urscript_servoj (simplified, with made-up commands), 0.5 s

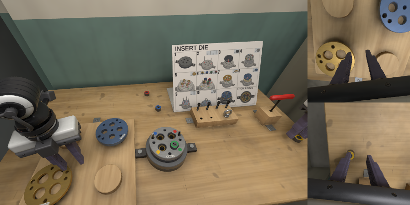R joints 102 64 -120 66 -77 75 -3, 488 -534 37, -1 1 -100, -4 100 1, 42. L joints 105 65 -112 131 -91 80 -92, 339 256 70, 0 0 -100, 40 -92 0, 38. Torso joints 384. Base. Camera 153 2 500, 73 3 -68, 3 -100 0
right: servoj([1.7805, 1.1179, -2.0979, 1.1594, -1.3386, 1.3077, -0.0575])
right: rq_move(171)
left: servoj([1.8335, 1.1369, -1.9492, 2.2855, -1.5817, 1.3927, -1.5982])
left: rq_move(180)
set_torso([0.384])
set_base([0.000, 0.000, 0.0000])

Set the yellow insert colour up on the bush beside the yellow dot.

right: servoj([1.7645, 1.0996, -2.1049, 1.0678, -1.3141, 1.2976, -0.0229])
left: servoj([1.8363, 1.1368, -1.9470, 2.2856, -1.5775, 1.3959, -1.5988])
set_torso([0.383])
